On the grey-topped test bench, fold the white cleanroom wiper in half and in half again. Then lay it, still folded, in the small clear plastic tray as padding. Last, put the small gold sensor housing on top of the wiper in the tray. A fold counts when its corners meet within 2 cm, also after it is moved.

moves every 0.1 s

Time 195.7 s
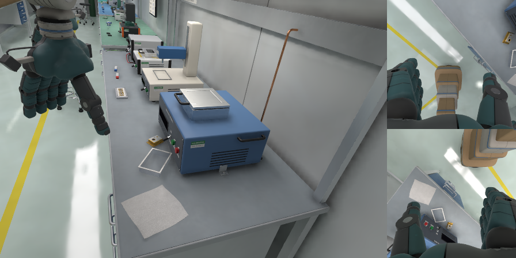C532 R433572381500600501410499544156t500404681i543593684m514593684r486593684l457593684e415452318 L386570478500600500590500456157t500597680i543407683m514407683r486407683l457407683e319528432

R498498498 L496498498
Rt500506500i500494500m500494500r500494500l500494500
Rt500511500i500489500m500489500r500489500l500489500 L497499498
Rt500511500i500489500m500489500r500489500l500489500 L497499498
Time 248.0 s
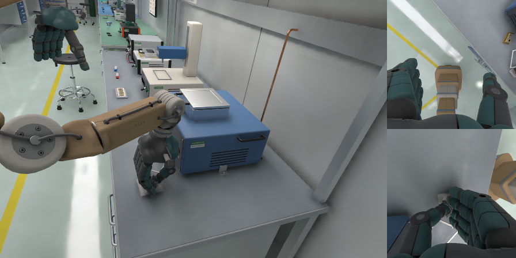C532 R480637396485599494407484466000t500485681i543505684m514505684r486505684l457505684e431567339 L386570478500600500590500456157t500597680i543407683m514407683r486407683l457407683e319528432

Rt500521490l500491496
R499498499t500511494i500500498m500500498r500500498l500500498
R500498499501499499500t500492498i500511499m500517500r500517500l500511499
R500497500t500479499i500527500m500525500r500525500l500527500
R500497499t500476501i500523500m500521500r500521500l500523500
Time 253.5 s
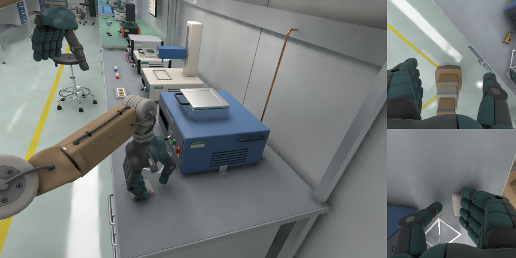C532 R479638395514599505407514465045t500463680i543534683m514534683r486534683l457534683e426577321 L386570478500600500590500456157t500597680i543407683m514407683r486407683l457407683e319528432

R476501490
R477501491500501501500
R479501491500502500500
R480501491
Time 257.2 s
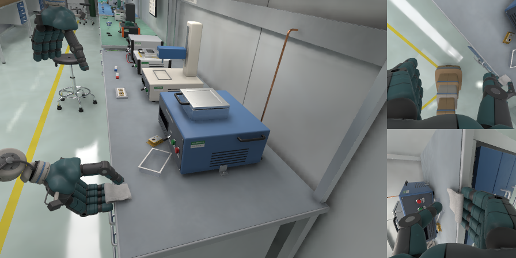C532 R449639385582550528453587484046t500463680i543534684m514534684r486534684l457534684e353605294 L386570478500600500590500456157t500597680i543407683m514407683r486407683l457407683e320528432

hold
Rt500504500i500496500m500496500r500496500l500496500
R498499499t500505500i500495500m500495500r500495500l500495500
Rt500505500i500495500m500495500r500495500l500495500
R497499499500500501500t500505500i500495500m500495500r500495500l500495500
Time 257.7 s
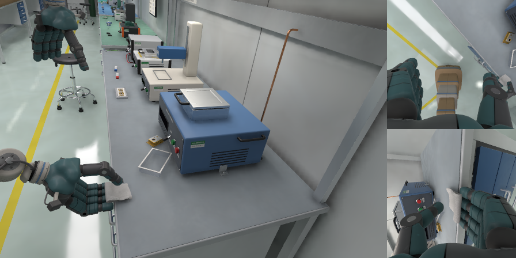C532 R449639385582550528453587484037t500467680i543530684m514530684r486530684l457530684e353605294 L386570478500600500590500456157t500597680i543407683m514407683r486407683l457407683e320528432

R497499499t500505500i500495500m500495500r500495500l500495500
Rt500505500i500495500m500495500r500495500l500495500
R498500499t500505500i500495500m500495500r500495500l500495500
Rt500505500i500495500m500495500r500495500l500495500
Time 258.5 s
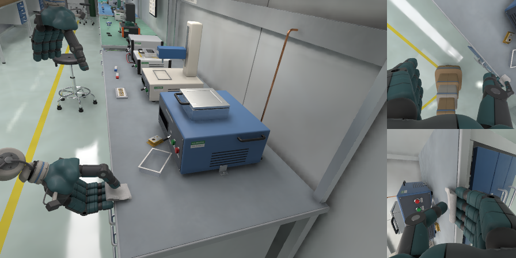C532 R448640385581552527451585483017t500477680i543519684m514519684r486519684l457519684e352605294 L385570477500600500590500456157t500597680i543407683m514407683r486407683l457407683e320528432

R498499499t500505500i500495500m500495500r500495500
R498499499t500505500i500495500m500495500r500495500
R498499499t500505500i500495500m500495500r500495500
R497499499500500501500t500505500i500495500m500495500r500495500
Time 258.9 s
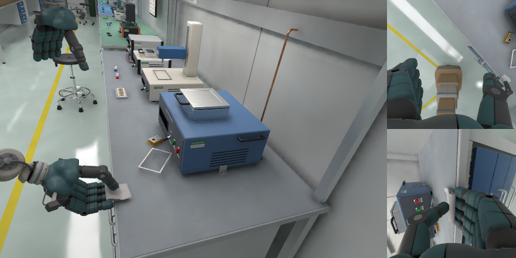C532 R448640384581552527451585483009t500482680i543516684m514516684r486516684l457516684e352605294 L385570477500600500590500456157t500597680i543407683m514407683r486407683l457407683e320528432

Rt500505500i500495500m500495500r500495500
R498499499t500505500i500494500m500494500r500494500
R498499499t500505500
R497499499t500505500i500494500m500494500r500494500
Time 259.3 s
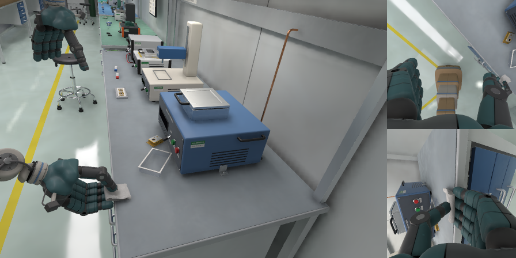C532 R447641384581553527450585483002t500487680i543514684m514514684r486514684l457514684e351605294 L386570477500600500590500456157t500597680i543407683m514407683r486407683l457407683e320528432

Rt500505500
Rt500505500i500494500m500494500r500494500
Rt500505500
Ri500494500m500494500r500494500
hold
Rt500502499i500493499m500493499r500493499
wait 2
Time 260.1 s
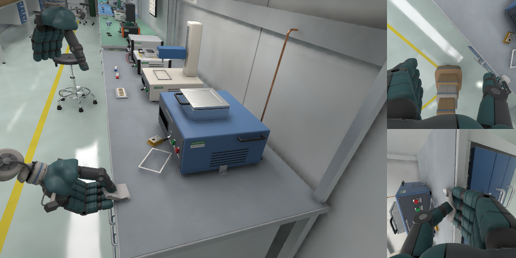C532 R447641384581553527450585483000t500490681i543513684m514513684r486513684l457513684e351605294 L386570477500600500590500456157t500597680i543407683m514407683r486407683l457407683e320528432

R505489503499502506500i500493499m500493499r500493499
R510479506497504512500t500502499
R514470510497506515500t500505498i500496498m500496498r500496498l500496498 L498499499
R516471511496507517500t500507497i500496498m500496498r500496498l500496498
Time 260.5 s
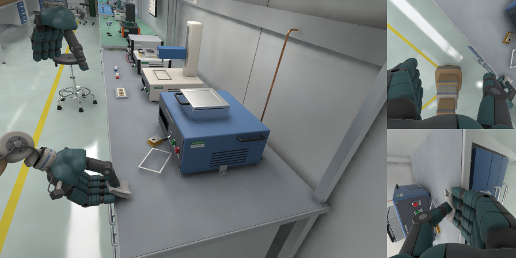C532 R450635386573565522438576483000t500490681i543512684m514512684r486512684l457512684e367606298 L385570477500600500590500456157t500597680i543407683m514407683r486407683l457407683e320527432

R515469512496507518500i500496498m500496498r500496498l500496498
R515470513496508518500t500508496i500496498m500496498r500496498l500496498
R517473517496510516500t500509496i500495498m500495498r500495498
R519476523497511513500l500495498 L496498498
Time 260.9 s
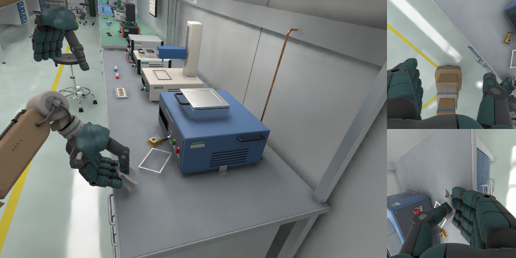C532 R457624392556582510419557488000t500490681i543512684m514512684r486512684l457512684e399598310 L386570478500600500590500456157t500597680i543407683m514407683r486407683l457407683e319528432

R521483530499513509500t500510495
R521490534500514506500t500511495m500494498r500494498
R520494536500514505500i500494498l500494498
R520495536501514504500t500512495
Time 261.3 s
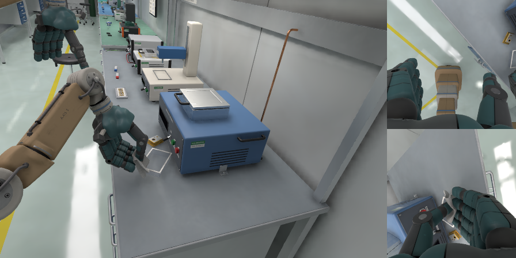C532 R467620406547588498412547504000t500491681i543512684m514512684r486512684l457512684e410590333 L386570478500600500590500456157t500597680i543407683m514407683r486407683l457407683e319528432

R521495536501514504500
R520496535501513504500t500513494i500493498m500493498r500493498l500493498
R517496530501511503500t500514493
R512496523501508502500t500515493i500493497m500493497r500493497l500493497
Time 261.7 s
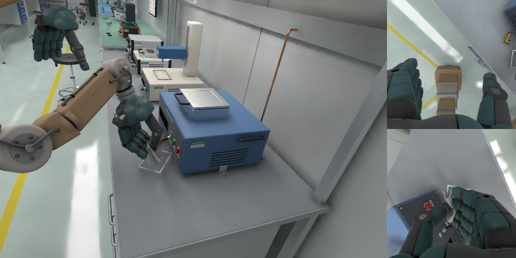C532 R475619421540591489411541521000t500490681i543511684m514511684r486511684l457511684e415579354 L386570478500600500590500456157t500597680i543407683m514407683r486407683l457407683e319528432

R506496512501504500500
Rt500516493i500492497m500492497r500492497l500493497
R498499499501500499500t500517492l500492497
hold
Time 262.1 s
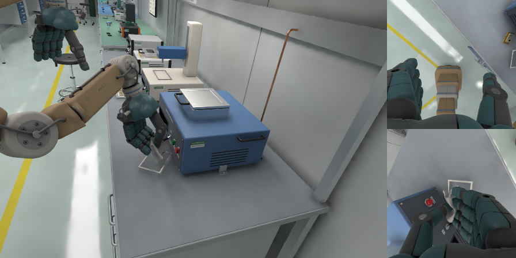C532 R477619424539591488412541525000t500490681i543511684m514511684r486511684l457511684e415576358 L386570478500600500590500456157t500597680i543407683m514407683r486407683l457407683e319528432

Rt500518491
Ri500491496m500491496r500491496
Rt500519490l500491496
Rt500520490
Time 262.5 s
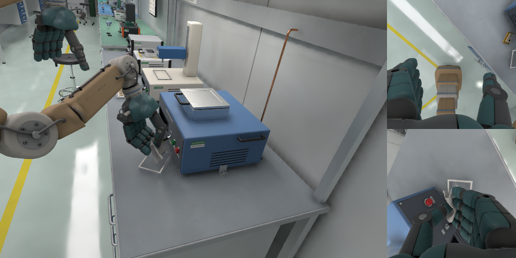C532 R477619425539591489412541525000t500491680i543511684m514511684r486511684l457511684e415576358 L386570478500600500590500456157t500597680i543407683m514407683r486407683l457407683e319528432

hold
hold
R496505500498500494500
R493512501497500488500
R491515502496500486500
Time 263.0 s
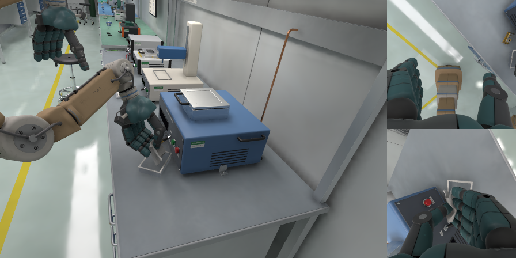C532 R476622425546588487416548524000t500491680i543511684m514511684r486511684l457511684e410580359 L386570478500600500590500456157t500597680i543407683m514407683r486407683l457407683e319528432

R493513501496500486500
R497511500497499489500
R501511498498499493500
R503510498499500495500
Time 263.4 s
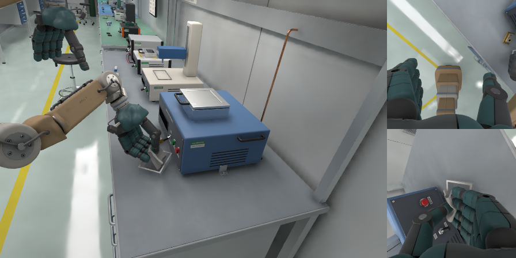C532 R476628425560579483424562521000t500491680i543511684m514511684r486511684l457511684e402585360 L386570478500600500590500456157t500597680i543407683m514407683r486407683l457407683e320528432

R501509499500500497500
R498507500500500498500
R498504500
R498501499
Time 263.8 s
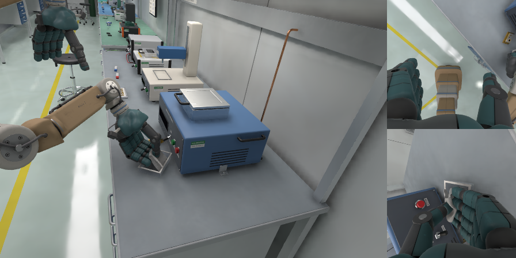C532 R476632425562576483427564521000t500491680i543511684m514511684r486511684l457511684e400586360 L386570478500600500590500456157t500597680i543407683m514407683r486407683l457407683e319528432

hold
R498498499
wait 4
R499497499 L496498497
hold
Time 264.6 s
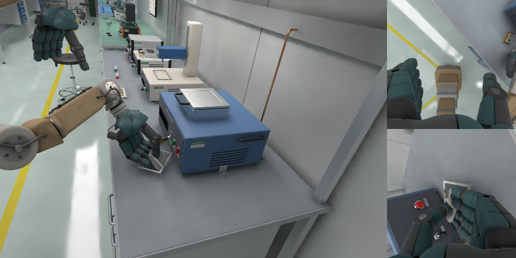C532 R476632425562577483426564521000t500491680i543511684m514511684r486511684l457511684e400586360 L386570478500600500590500456157t500597680i543407683m514407683r486407683l457407683e319528432

hold
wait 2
R498497499500500501500t500516492i500494497m500494497r500494497l500494497
R498496499t500499497i500505499m500505499r500505499l500505499
R498496499500500501500t500481500i500517500m500517500r500517500l500517500
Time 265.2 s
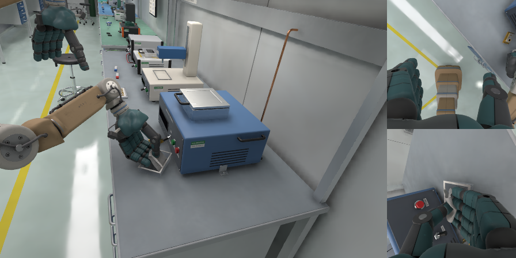C532 R476632425561577483426564521000t500491680i543512684m514512684r486512684l457512684e401586360 L386570478500600500590500456157t500597680i543407683m514407683r486407683l457407683e319528432

R498496499501500501500t500473500i500514499m500514499r500514499l500514499
R498496499501500501500t500474501i500514500m500515500r500515500l500514500
R498497499500500502500i500509500m500512500r500511500l500511500
R497496500500500503500i500511500r500509500
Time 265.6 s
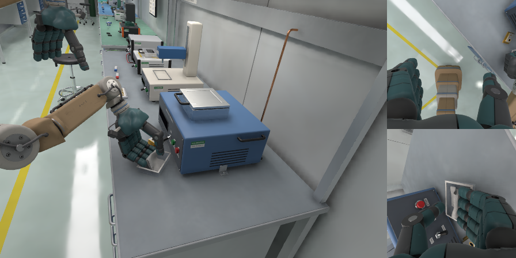C532 R476631425560579483424562521035t500468680i543528683m514528683r486528683l457528683e402586360 L386570478500600500590500456157t500597680i543407683m514407683r486407683l457407683e319528432

R497496500501500503500i500510500m500508500r500508500l500507500
R497496500501500504500i500504500r500506500l500505500
R497494499501500504500i500501500m500501500r500502500
R497493500502500504500r500499500
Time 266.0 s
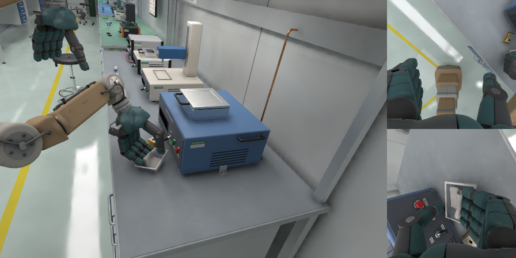C532 R475630425555582484421557522047t500463680i543536683m514536683r486536683l457536683e404584360 L386570478500600500590500456157t500597680i543407683m514407683r486407683l457407683e319528432

R497493500502500504500l500499500
R495490499501500504500
R492486498501500503500i500499500m500499500
R489482498501500503500
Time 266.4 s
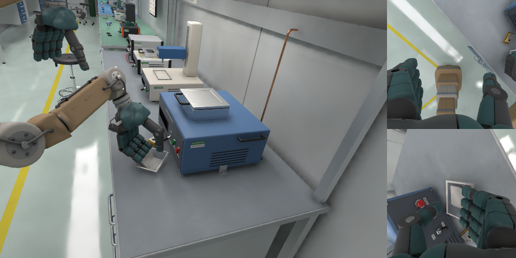C532 R473627425550585486418552523046t500463680i543535683m514535683r486535683l457535683e406583359 L386570478500600500590500456157t500597680i543407683m514407683r486407683l457407683e319528432

R487480498501500504500
R487479499501500504500
R489482499
R493489499500501501500
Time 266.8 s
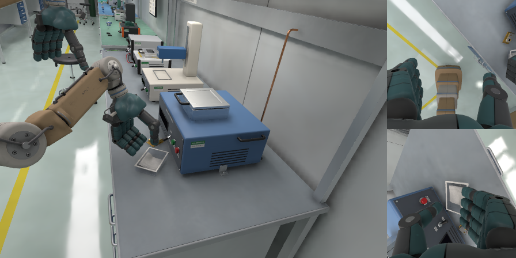C532 R469619425546588488415548524046t500463680i543535683m514535683r486535683l457535683e407583358 L386570478500600500590500456157t500597680i543407683m514407683r486407683l457407683e319528432

R496495499
hold
hold
R494497499504505498500
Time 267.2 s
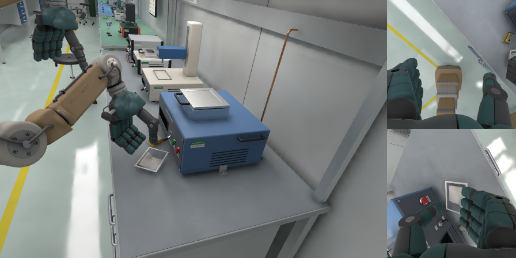C532 R468618425545588487415547525046t500463680i543535683m514535683r486535683l457535683e407582358 L386570478500600500590500456157t500597680i543407683m514407683r486407683l457407683e319528432

R490496500510511495500
R490498503515517493500
R493500506519521493500
R496501508521523493500
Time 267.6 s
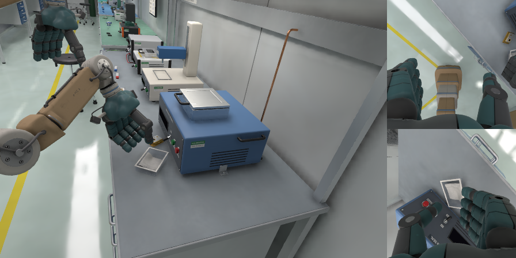C532 R465618427551586494428546553046t500463680i543535683m514535683r486535683l457535683e404587356 L386570478500600500590500456157t500597680i543407683m514407683r486407683l457407683e319528432

R496502508523523493500
R496502508523523494500
R496501508524523495500
R497500509524522496500
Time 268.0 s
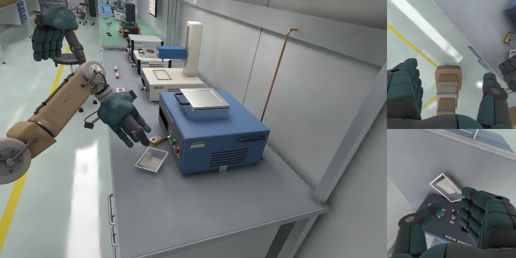C532 R464620431558582504457526586046t500463680i543535683m514535683r486535683l457535683e399591353 L386570478500600500590500456157t500597680i543407683m514407683r486407683l457407683e319528432

R497501509525522497500
R498501509526522498500
R498501509526521498500
R498500509526520499500
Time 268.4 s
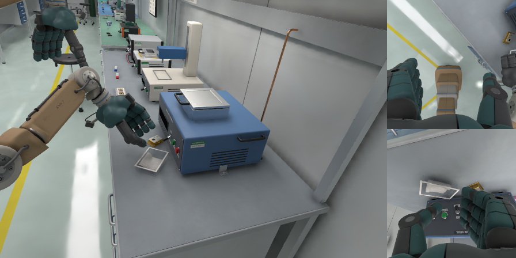C532 R464621435563576514489491599046t500463680i543535683m514535683r486535683l457535683e394594351 L386570478500600500590500456157t500597680i543407683m514407683r486407683l457407683e319528432

R497500509527519500500
R498499509527519501500
R499500509528519502500
R499500510528518503500
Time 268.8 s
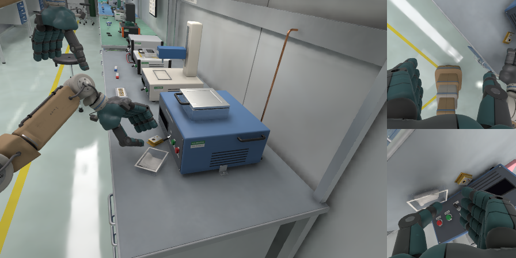C532 R464621440568570524518453586046t500463680i543535683m514535683r486535683l457535683e391597348 L386570478500600500590500456157t500597680i543407683m514407683r486407683l457407683e319528432

R498500510528517504500
R498500509528517504500
R498499509529516505500
R498498509529515506500
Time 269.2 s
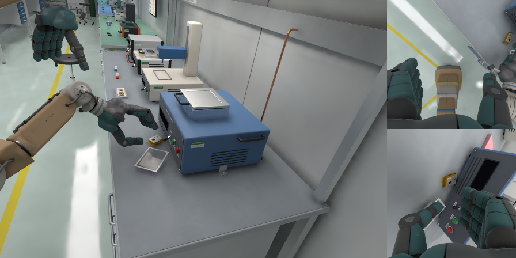C532 R464622444571562534541425552046t500463680i543535683m514535683r486535683l457535683e387599346 L386570478500600500590500456157t500597680i543407683m514407683r486407683l457407683e320528432

R498498509529515507500
R498498510529514508500
R497498510529513509500
R497498509530513509500
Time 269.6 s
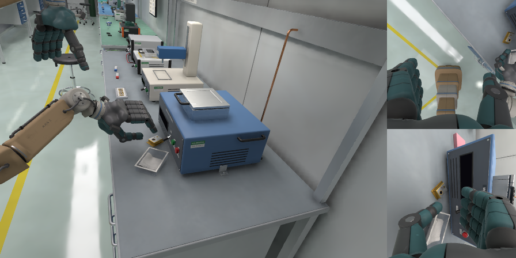C532 R464622449572554543558419506046t500463680i543535683m514535683r486535683l457535683e385600343 L386570478500600500590500456157t500597680i543407683m514407683r486407683l457407683e320528432

R497498508530512510500
R496497508528511511500
R496497508527510511500
R498498506521507508500
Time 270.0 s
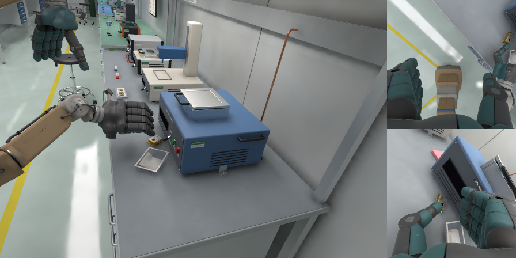C532 R463621453572546552567436463046t500463680i543535683m514535683r486535683l457535683e383602342 L386570478500600500590500456157t500597680i543407683m514407683r486407683l457407683e320528432

R499499504515504506500
R500498502508502503500
hold
hold
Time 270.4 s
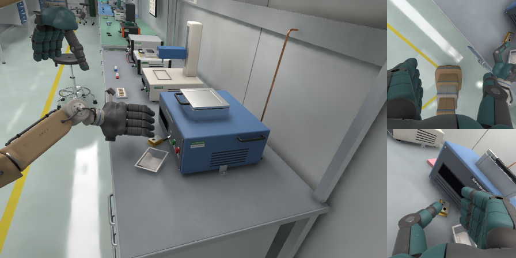C532 R463622454572542555569446452046t500463680i543535683m514535683r486535683l457535683e383602341 L386570478500600500590500456157t500597680i543407683m514407683r486407683l457407683e320528432

hold
R502505505
R507513510
R510518513
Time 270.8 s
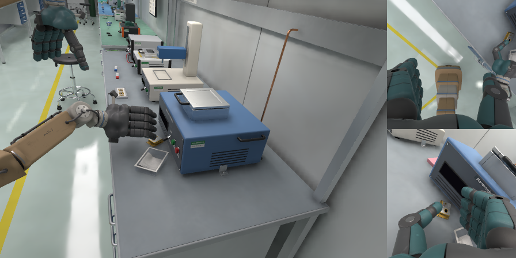C532 R465626457572542555569445452046t500463680i543535683m514535683r486535683l457535683e384601343 L386570478500600500590500456157t500597680i543407683m514407683r486407683l457407683e320528432

R510519513500499500500
R508515510
R506511506
R505509503
